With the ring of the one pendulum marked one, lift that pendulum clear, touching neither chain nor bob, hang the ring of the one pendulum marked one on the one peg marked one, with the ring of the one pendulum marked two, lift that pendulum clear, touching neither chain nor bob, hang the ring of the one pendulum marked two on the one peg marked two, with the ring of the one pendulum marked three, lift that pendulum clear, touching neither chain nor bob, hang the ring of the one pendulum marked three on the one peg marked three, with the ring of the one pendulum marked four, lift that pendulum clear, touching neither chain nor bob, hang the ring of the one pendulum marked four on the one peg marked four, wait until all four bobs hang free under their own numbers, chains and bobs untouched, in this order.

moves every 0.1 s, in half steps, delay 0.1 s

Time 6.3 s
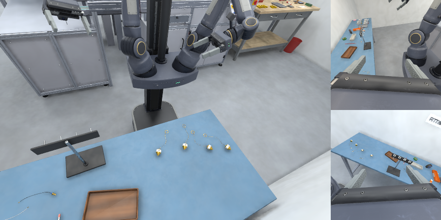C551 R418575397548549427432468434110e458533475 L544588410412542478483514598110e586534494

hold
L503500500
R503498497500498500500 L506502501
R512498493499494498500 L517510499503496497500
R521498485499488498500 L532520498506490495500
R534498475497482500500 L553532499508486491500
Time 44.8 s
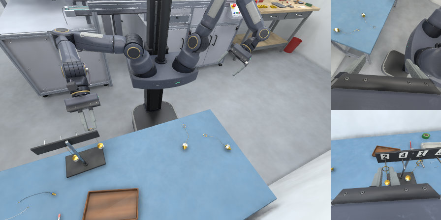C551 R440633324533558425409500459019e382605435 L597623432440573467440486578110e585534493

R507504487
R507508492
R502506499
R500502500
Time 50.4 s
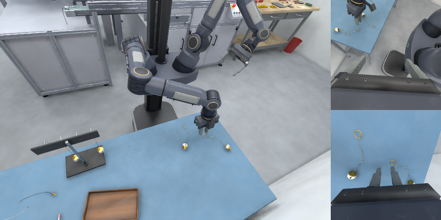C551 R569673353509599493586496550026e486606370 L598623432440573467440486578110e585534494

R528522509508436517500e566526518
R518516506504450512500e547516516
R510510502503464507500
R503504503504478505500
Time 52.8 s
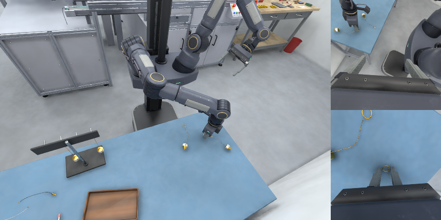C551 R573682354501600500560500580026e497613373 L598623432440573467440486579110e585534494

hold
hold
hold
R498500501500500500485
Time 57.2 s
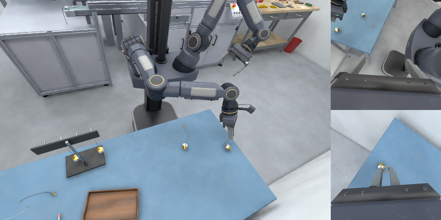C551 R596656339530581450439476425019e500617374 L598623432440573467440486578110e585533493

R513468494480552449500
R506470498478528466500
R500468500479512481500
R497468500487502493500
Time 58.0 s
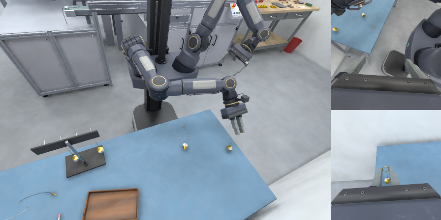C551 R599642337533557425409500459019e502616375 L598623432440573467440486579110e585534494

R487460503
R474458503
R460460501
R443462502e451492481
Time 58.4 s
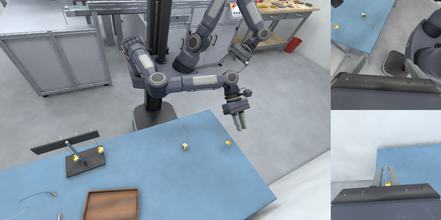C551 R596634337533557425409500459019e498611373 L598623432440573467440486579110e585534494

R427468505e438498478
R411474505500502500500
R397482506
R384486506
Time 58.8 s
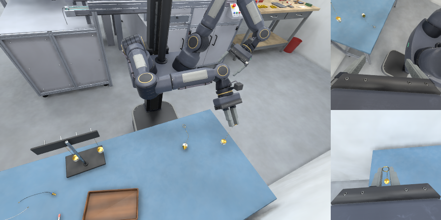C551 R580628338533557425409500459019e482611368 L598623432440573467440486579110e585533493

R377492507e389510487
R373496508
R373500508
R374498507
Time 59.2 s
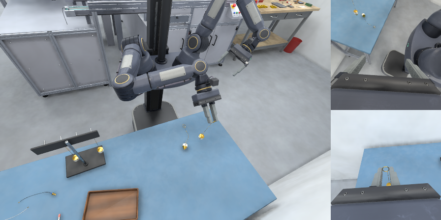C551 R558627339533557425409500459019e464612366 L597623432440573467440486578110e585534494

R377500507e378512521
R374500507e377520532
R377500507
R377500507
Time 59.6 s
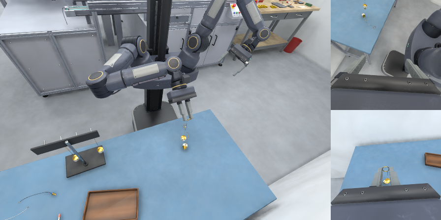C551 R528627340533557425409500460019e431615373 L597623432440573467440486579110e585534494

R377498507e380520568
R377500507e382524583
R375504508e386528597
R375506508e397530609
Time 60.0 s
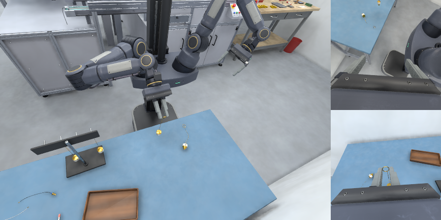C551 R502627341533557425409500460019e406619390 L597623432440573467440486579110e585534493

R377506507e408536618
R380508507e424536623
R377510507e435538630
R380508502e453536620
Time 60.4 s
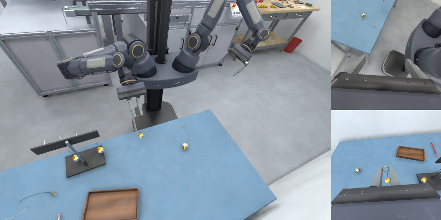C551 R476629342533557425409500460019e389627415 L597623432440573467440486579110e585533493

R378508496e465530616
R383504489e480524593
R381502480e488520577
R383502473e494518553
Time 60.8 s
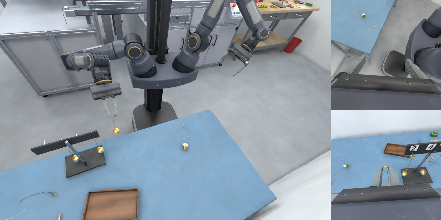C551 R451631340533557425409500460019e383633436 L597623432440573467440486579110e585534493

R383500466e498512532
R386498458e500508510
R393498450e501500494
R399498448e502498480
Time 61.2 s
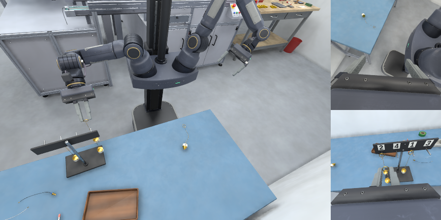C551 R427631332533557425409500459019e383634439 L597623432440573467440486578110e585534493

R409498450e503496472
R425498458
R439498462
R455498470
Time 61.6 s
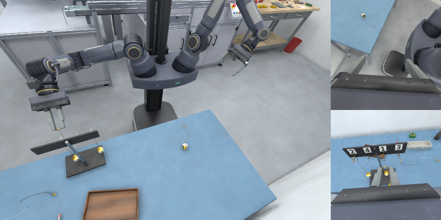C551 R408631321533557425409500459019e384633433 L597623432440573467440486578110e585534493

R468498477
R482496487
R491496495
R497498500
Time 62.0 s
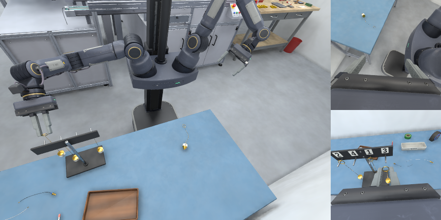C551 R402631316533557425409500460019e384632430 L597623432440573467440486578110e585534493

hold
R501498502
hold
hold
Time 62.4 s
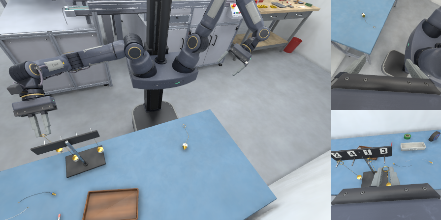C551 R402631316533557425408500460019e384632430 L597623432440573467440486578110e585534493

hold
R503496503
R504496505
hold
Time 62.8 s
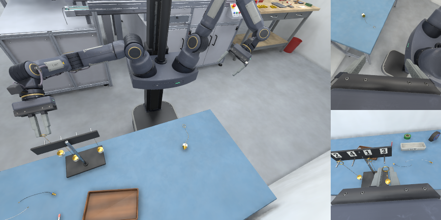C551 R402631316533557425408500460019e384632430 L597623432440573467440486578110e585534493

hold
R501498502
hold
hold
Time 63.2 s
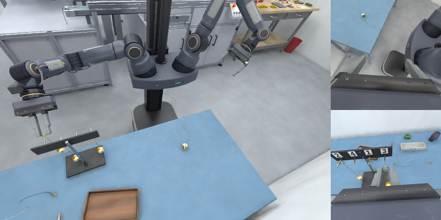C551 R402631316533557425408500460019e384632430 L597623432440573467440486578110e585534493

hold
hold
hold
hold
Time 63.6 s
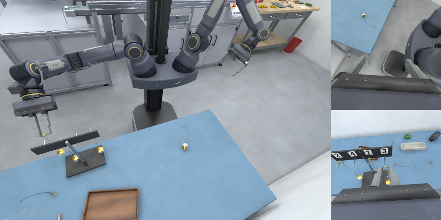C551 R402631316533557425408500460019e384632430 L597623432440573467440486578110e585534493

hold
R503498500
hold
R503500495
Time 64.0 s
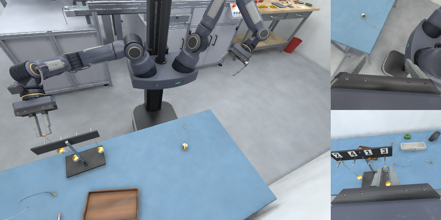C551 R402631316533557425408500460019e384632430 L597623432440573467440486578110e585534493

R505500491
R509500485
R511500481
R512500477
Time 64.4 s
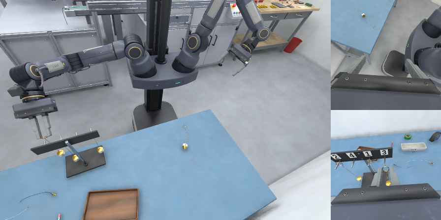C551 R403632313533558425408500460019e385631427 L597623432440573467440486578110e585534493

R511500478
R512500480
R509502482
R507504487
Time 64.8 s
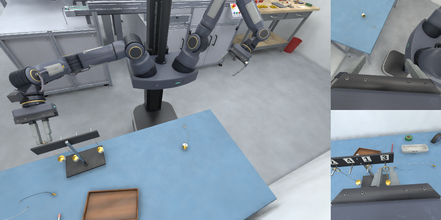C551 R405632309533558425408500460019e386631424 L597623432440573467440486578110e585534493

R505506493
R503506497
hold
hold
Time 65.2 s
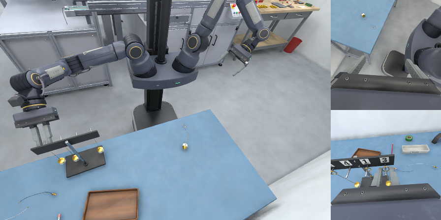C551 R406634306533557425408500460019e387631422 L597623432440573467440486579110e585534493

hold
hold
hold
hold
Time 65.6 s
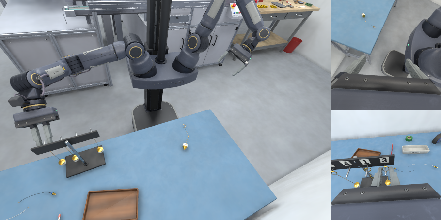C551 R406634306533557425408500460019e387631422 L597623432440573467440486578110e585534493

hold
hold
hold
R501502502500500500515
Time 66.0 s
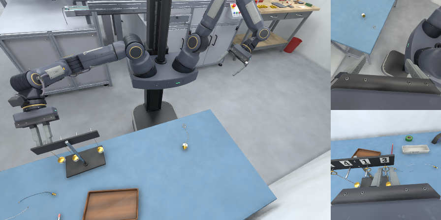C551 R406634306533557425408500460019e387631422 L597623432440573467440486578110e585534493

R501502502500500500513
hold
hold
hold
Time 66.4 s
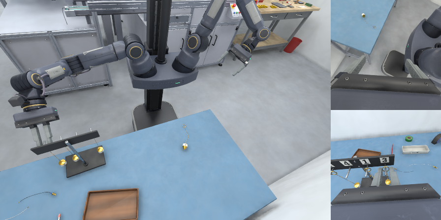C551 R406634306533557424408500460019e387632422 L597623432440573467440486578110e585534493

hold
hold
hold
hold
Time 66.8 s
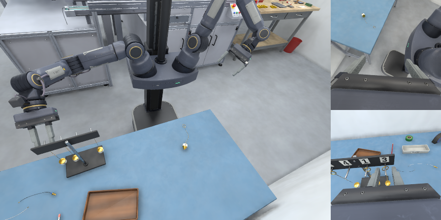C551 R407634306533557425408500460032e387632422 L597623432440573467440486578110e585534493

hold
hold
R499496506e502504499
R497496513e500504503
